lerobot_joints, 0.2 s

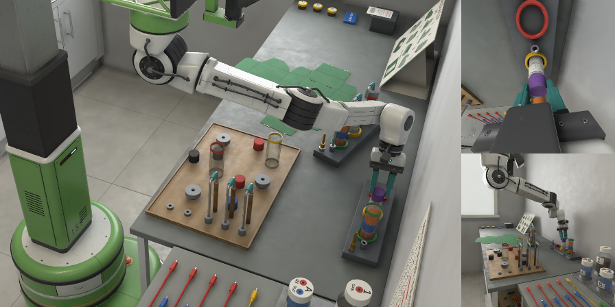R joints -7 77 -107 53 78 -85 -33, 927 230 934, 5 -34 -94, 99 14 0, 35. Torso joints 548. Base. Camera 938 -1114 2121, -26 71 -65, 92 38 6
{"j1.pos": -6.8, "j2.pos": 76.9, "j3.pos": -107.3, "j4.pos": 53.4, "j5.pos": 77.9, "j6.pos": -85.1, "j7.pos": -33.2, "grip.pos": 38, "t1.pos": 548.1, "forward.pos": 0.0, "left.pos": 0.0, "turn_left.pos": 0.0}

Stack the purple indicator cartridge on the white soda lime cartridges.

{"j1.pos": -6.9, "j2.pos": 76.6, "j3.pos": -107.3, "j4.pos": 52.9, "j5.pos": 77.6, "j6.pos": -84.8, "j7.pos": -33.3, "grip.pos": 33, "t1.pos": 548.1, "forward.pos": 0.0, "left.pos": -0.1, "turn_left.pos": 0.0}
